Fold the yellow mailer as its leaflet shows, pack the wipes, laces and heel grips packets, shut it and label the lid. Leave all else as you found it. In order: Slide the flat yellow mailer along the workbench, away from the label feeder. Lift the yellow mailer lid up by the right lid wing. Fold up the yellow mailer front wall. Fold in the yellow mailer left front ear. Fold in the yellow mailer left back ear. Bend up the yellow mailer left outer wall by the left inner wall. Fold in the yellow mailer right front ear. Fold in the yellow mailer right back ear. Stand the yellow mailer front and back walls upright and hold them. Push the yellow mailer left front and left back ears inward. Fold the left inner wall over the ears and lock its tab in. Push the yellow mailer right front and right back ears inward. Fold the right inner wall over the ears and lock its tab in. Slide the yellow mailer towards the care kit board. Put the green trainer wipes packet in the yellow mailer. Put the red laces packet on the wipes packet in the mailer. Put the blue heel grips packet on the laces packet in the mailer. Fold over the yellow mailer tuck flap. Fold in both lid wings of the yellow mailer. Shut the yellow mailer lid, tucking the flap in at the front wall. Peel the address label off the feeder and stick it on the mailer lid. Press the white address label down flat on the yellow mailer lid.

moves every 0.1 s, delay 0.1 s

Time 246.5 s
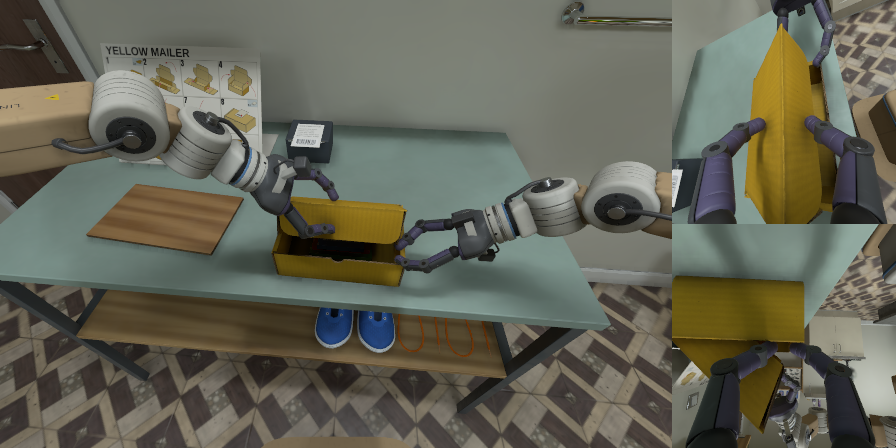C547 R529605332418557509489500401013t500485646i500514647e619544283 L497590343569569519490536407045t500532646i500470647e403531298 E500547

R502494494500500499500i500507502 Lt500497500
R505493496
R506496499i500502500
R505500501i500496499 Li500503500
R503505502i500495498
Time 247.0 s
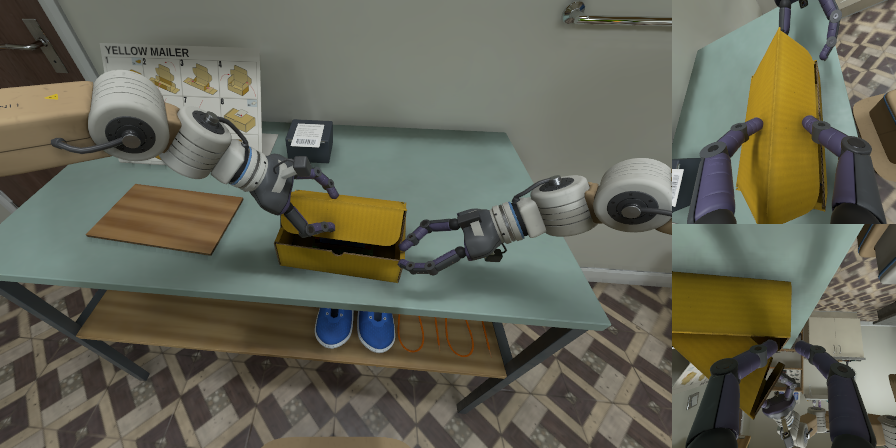C547 R531603330419558509489500401020t500484646i500521649e621543281 L497589343569569520491536407045t500530646i500468647e402530297 E500547

R501507502 L500500499i500504499
R500506500i500497499 L499505500498500500500i500505499
L499510500497501501500
L499512499500501500500t500498499i500505499
Rt500497502 L499513497504500500500
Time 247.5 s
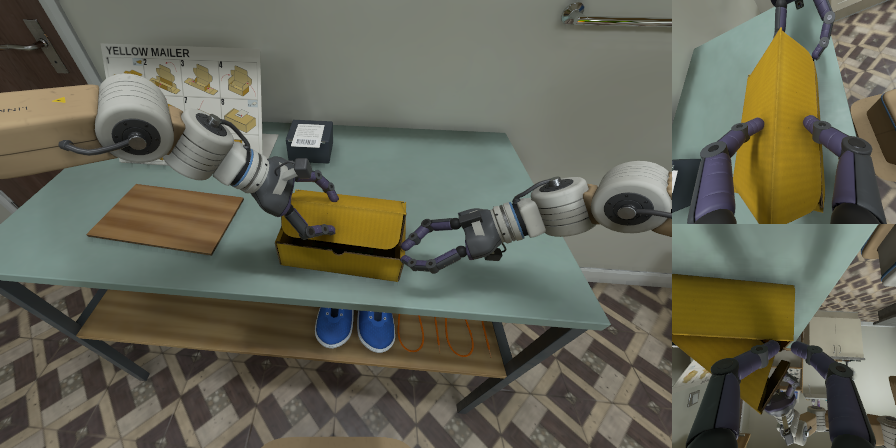C547 R532605332418557510489501401012t500487645i500515647e621544281 L497591343569570518490534406045t500531647i500469646e404532298 E500547

Rt500496502 L499512495506499499500t500496499i500504500
L499510494507499499500
Rt500495503 L499509493506500499500i500504500
Rt500494503 L499508493504500500500t500493498i500509498
L499508493502500500500
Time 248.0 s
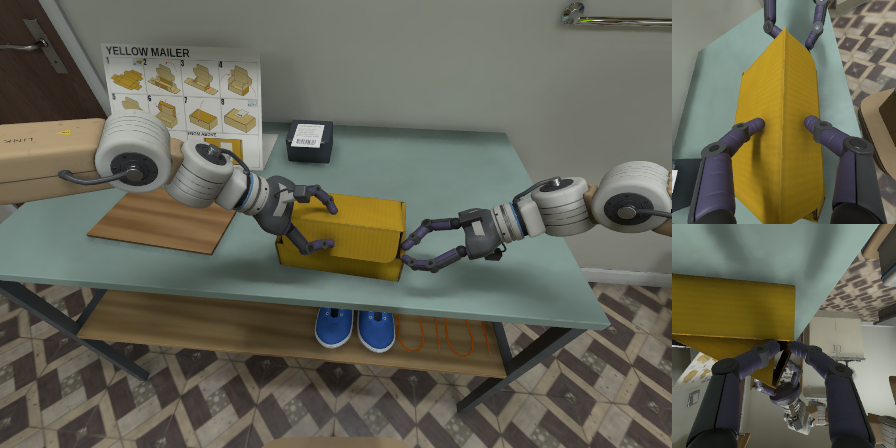C547 R532604332418557510489501401011t500487645i500515647e621544281 L496597341570567524490543410046t500532646i500469647e400537297 E500547

R500506498t500493503 L499506494501500500500t500494499i500510498
R500506498t500492503 L499503496
hold
Rt500491503 Li500507499
Lt500498499i500505499
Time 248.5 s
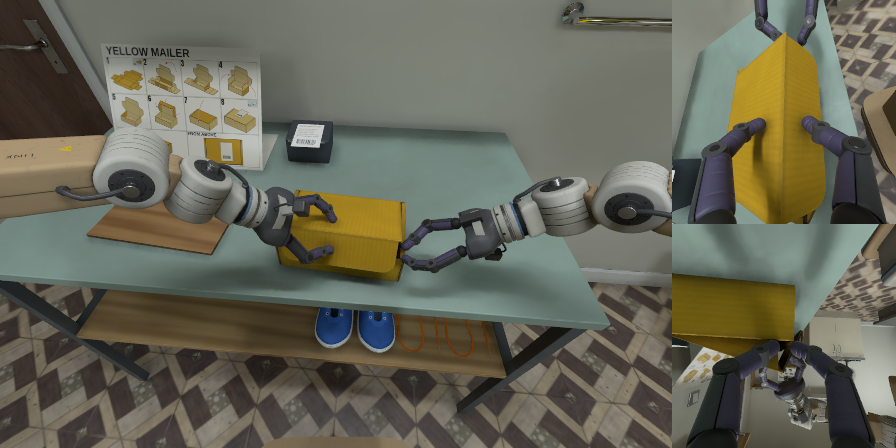C547 R532604332418556510489501401012t500487646i500515647e621544281 L496600339570567526490545411041t500529646i500471646e399539297 E500547

Rt500490503 Lt500499500i500504500
L499497498498502500500t500499500i500503500e502494501
Rt500490503 L499494497496503500500t500502500i500499500
Rt500490503 L499492497495504501500t500503500i500497500
R500505499t500487503i500502500 L500493496496504501500t500504500i500494500
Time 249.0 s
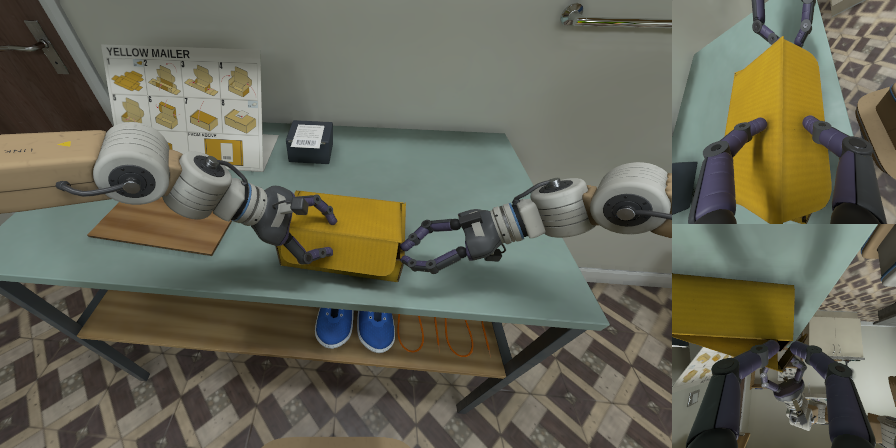C547 R532605332418556510489501401012t500486646i500515647e621544282 L496600338570568521488541410042t500531646i500472646e399537297 E500547

R501499500498504499500t500486503 L503495496499502500500t500503500
R502493502499507499500t500483502i500505500 L506497495502501499500t500504500
R502492507t500487501 L508498493504500499500t500502500i500498500
R502494513t500497499i500505500 L508497492504500499500t500502500i500498500
R502496516t500505499i500504500 L507498493504500499500
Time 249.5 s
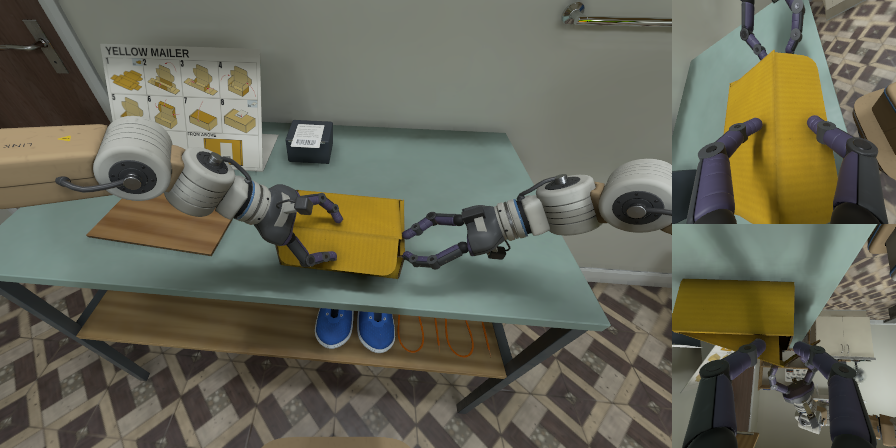C547 R533603334419557514483500401033t500469648i500519647e622543280 L499598335571567520485542411052t500536646i500466646e400536297 E500547

R502497517t500505499i500505500 L506499493504500499500i500498500
R501501515t500503499 L507499493504500500500
R501504512 L507498494504500500500
R501506506
R500506501
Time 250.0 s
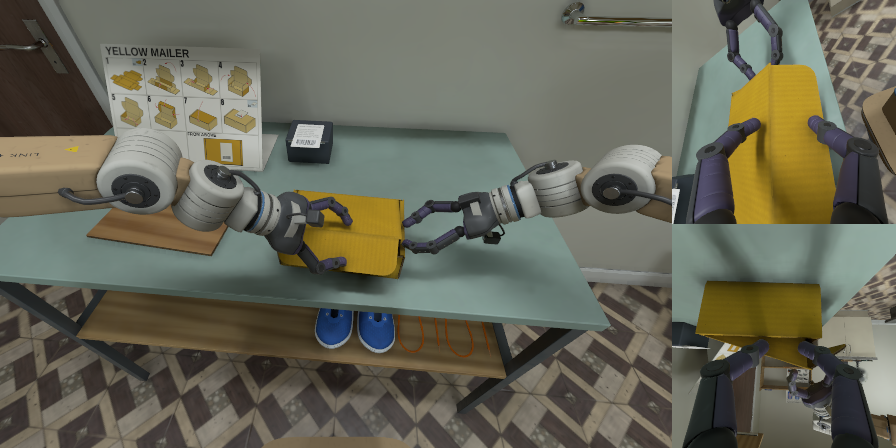C547 R534604342419557514484500401034t500474646i500524647e618543284 L503598332572565524485548414055t500536646i500465646e401537297 E500547

R499506499 L499499498
R499508499
R500508499499501499500
hold
R500508498
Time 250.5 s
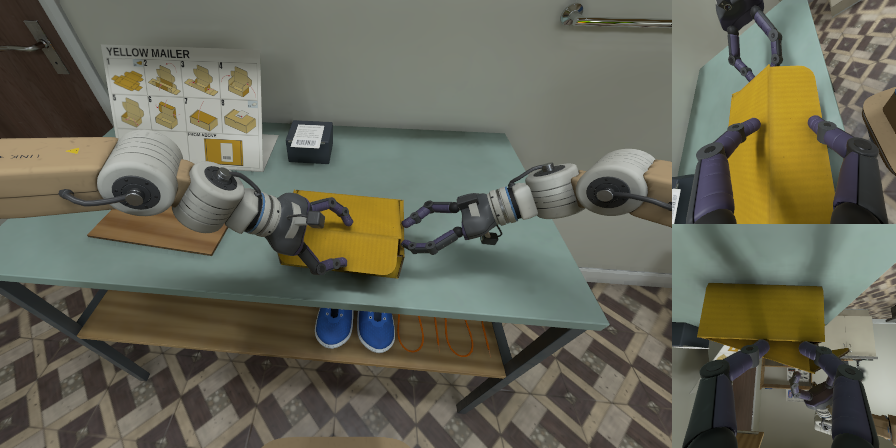C547 R534605344418556514483500401034t500475646i500525646e617545285 L503598333572565525485549414055t500536646i500465646e401538298 E500547

hold
hold
hold
L500499500
Ri500499501 L500499501
hold
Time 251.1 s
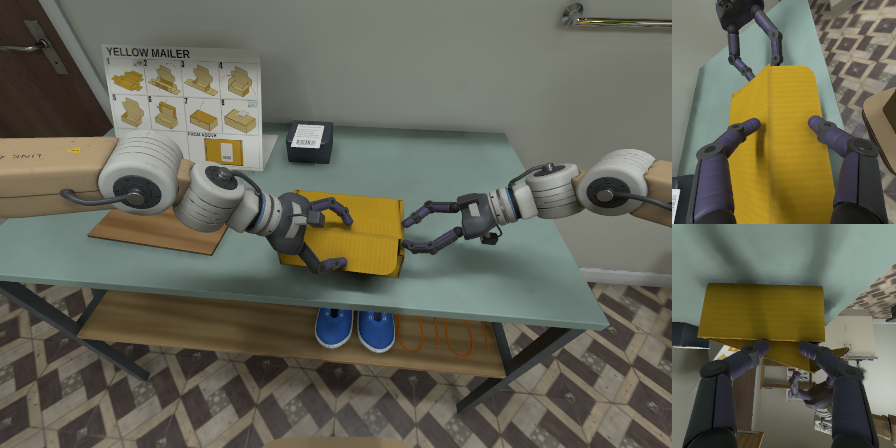C547 R534605344418556514483500401034t500475646i500525646e617545285 L503598333572565525485548414055t500537646i500465646e401538298 E500547

L499499500
Lt500500501
hold
Rt500499501i500499502
R500509498
hold
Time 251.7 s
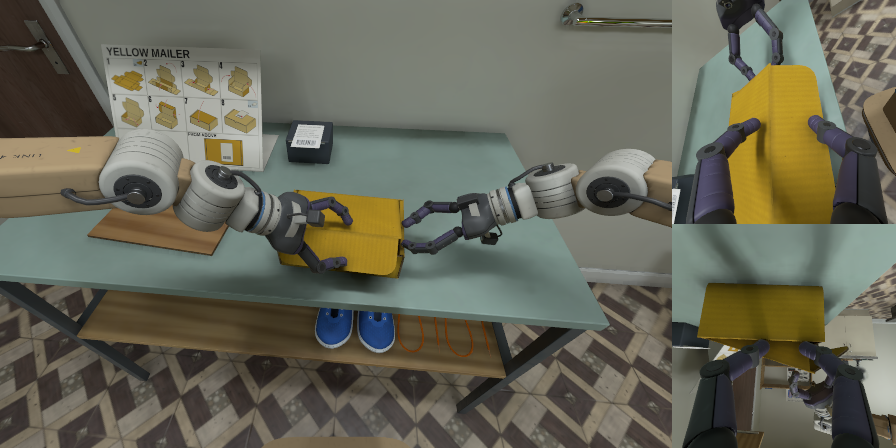C547 R534605344418556514483500401034t500475646i500525647e617545285 L502598333572565525485548414055t500537647i500465646e401538298 E500547

hold
Lt500500499
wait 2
Rt500499500 L501502502502499499500
Ri500499501 L501505504505498498500
L501505504510499498500
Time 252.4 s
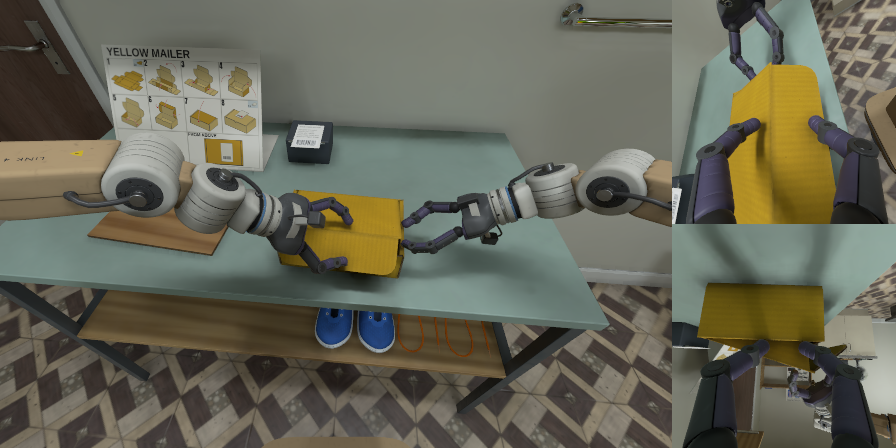C547 R534605344418556514484500401034t500475646i500525647e617545285 L503599334572564527487550415056t500537646i500464646e401539298 E500547

L500504504515500498500
L500503506516500497500e495515496
L501502509515499497500e497513497
L501498510507499499500t500498500
L501492509499500500500
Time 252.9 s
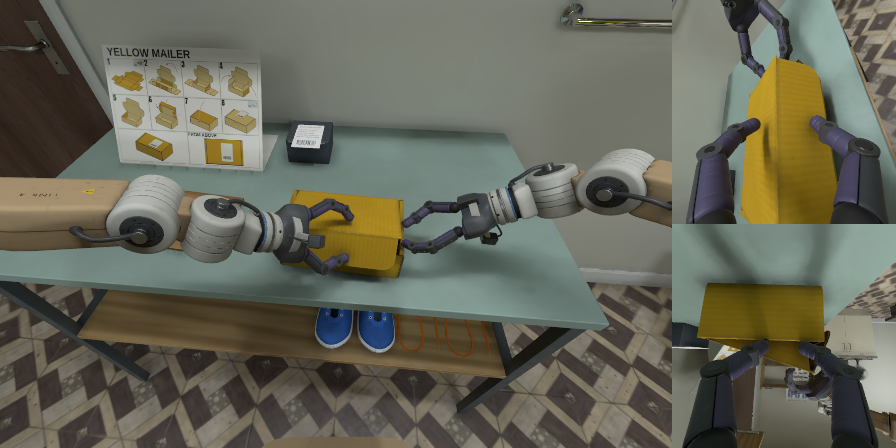C547 R534605344418556514484500401034t500474646i500525647e617545286 L504601338574553541489569429057t500539646i500464646e399545296 E500547

L501488508494500501500t500496500
Ri500500501 L501488508491500501500
Ri500500501 L501489509489500501500
Ri500500501 L501489510488500502500t500495500
Ri500500501 L502490511487500502500
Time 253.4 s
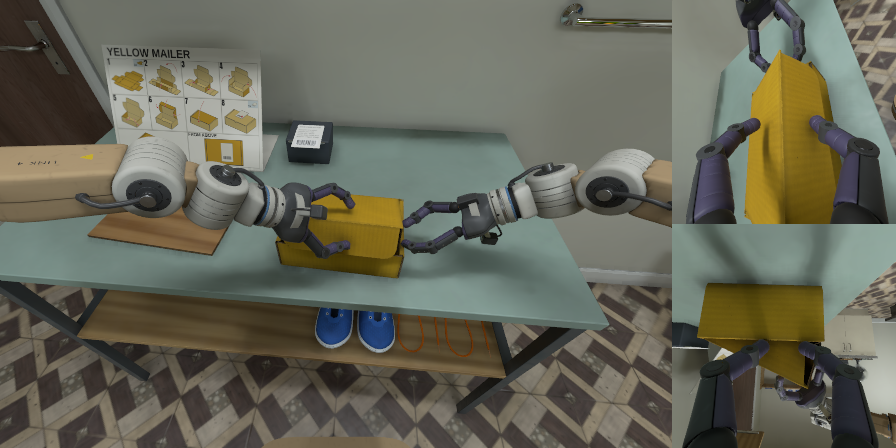C547 R534605344418556514483500401034t500474646i500525647e617545286 L504596342573560533488558420057t500538646i500464646e402540298 E500547

Ri500500501 L502493512486499502500
Ri500500501 L502496512486499502500t500495500
Ri500500501 L502498511486500502500
Ri500500501 L501500509486500502500
Ri500500501 L501501508488499502500
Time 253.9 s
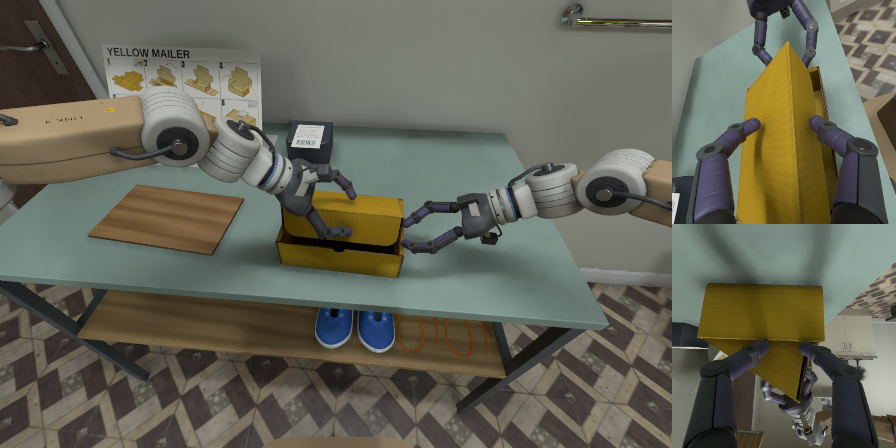C547 R534605344418556514483500401034t500475646i500525647e617545286 L505594348571569516486536408056t500537646i500464646e411535301 E500547

Ri500501500 L501500505493499502500
Ri500501500 Lt500494499
Ri500499500 L500499500
Ri500499501
Rt500498501
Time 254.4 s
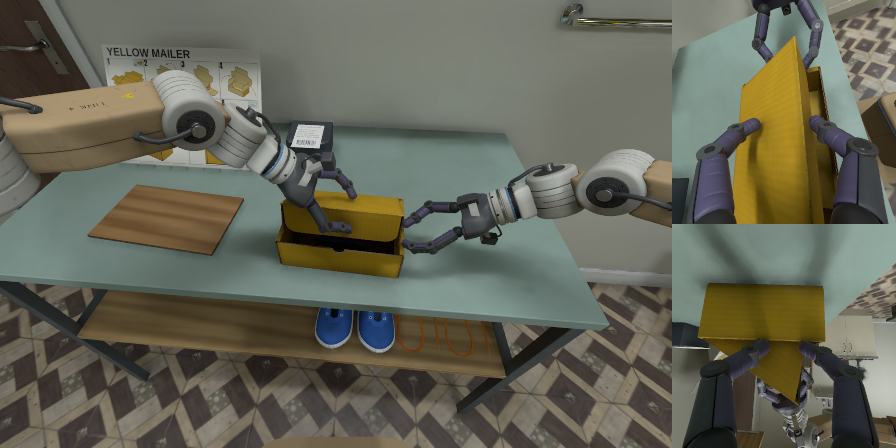C547 R534605344418556514483500401034t500475646i500526646e617545286 L505595349569571510486528405056t500537646i500464646e417534302 E500547

hold
L500503499
L499507498
L499509497501500499500
L499509496502500499500
L499508495
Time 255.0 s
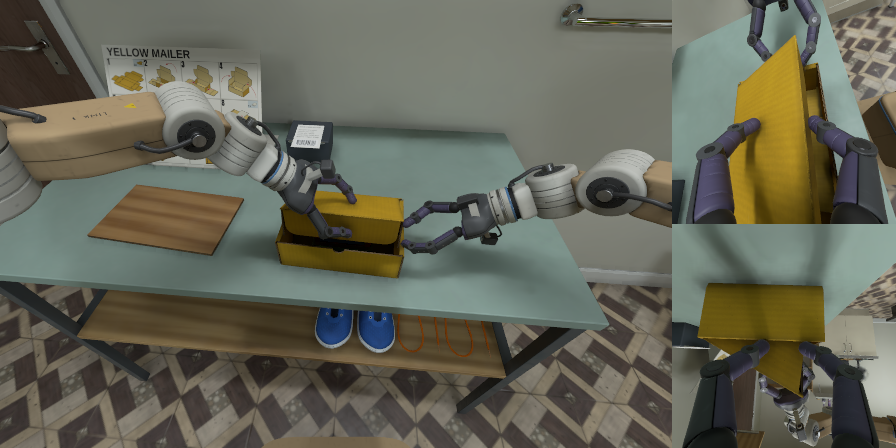C547 R534605344418556514483500401034t500475646i500525646e617545285 L505598348570571511486529405054t500535646i500464646e416536302 E500547

L499507494
Rt500498501i500499501 L499506495t500497500
L499506495
hold
L499502498t500495499i500505500
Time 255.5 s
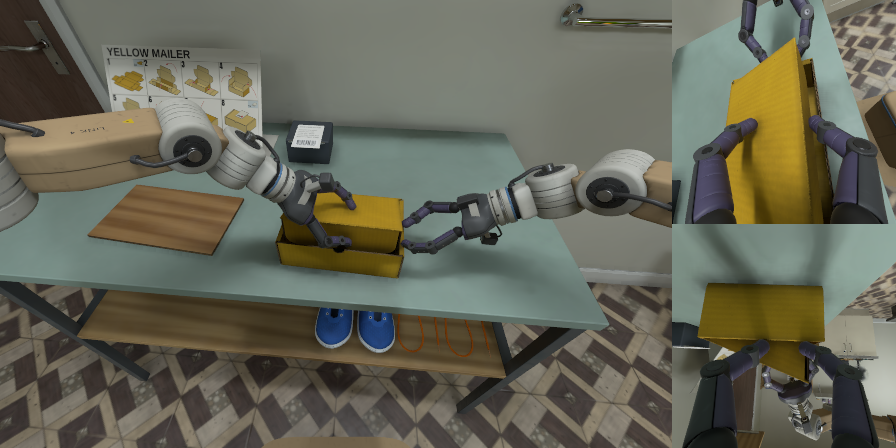C547 R534605344418556514483500401034t500475646i500525646e617545286 L505601346570570512486531406059t500537646i500461646e414538302 E500547

Lt500493498i500510499
Lt500493499
hold
L499500498493499501500t500495500i500508500
L499499497488500502500t500501500i500502500
L499499497486500503500t500504500i500499501
